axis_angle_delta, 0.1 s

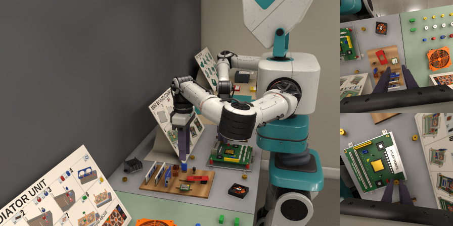R 294 -78 51, 0 0 -100, 89 -46 0, 18. L 370 310 168, 0 0 -100, 0 100 0, 40. Base. Camera 82 1303 722, 30 -88 -36, -95 -31 -3

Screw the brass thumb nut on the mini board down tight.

right position: 0.2 -0.1 0.0; rotation: 0.00 0.00 -1.00 29.0; gripper: 1.4
left position: 0.0 0.0 0.0
base: 0.0 0.0 0.0
